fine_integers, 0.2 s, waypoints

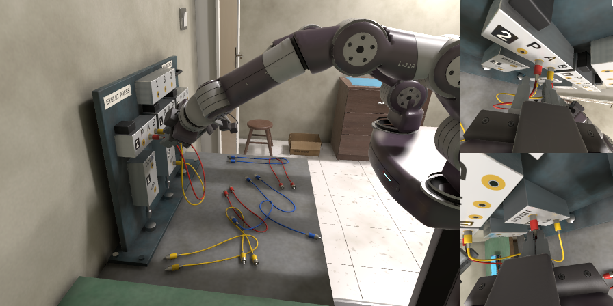R 696 -89 214, 62 50 -60, -1 -76 -65, 6. L 692 70 295, 65 -49 -59, 0 -77 64, 26. Base. Camera 430 777 592, 13 -90 -42, -99 -14 0
69576,-8873,21365,-23231,3102,-8109,576,69197,6951,29529,23248,3103,8490,2569,0,0,0

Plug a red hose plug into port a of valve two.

70903,-8769,21257,-23167,3180,-8331,0,69358,6943,29400,23255,3116,8462,2569,20,-2,0
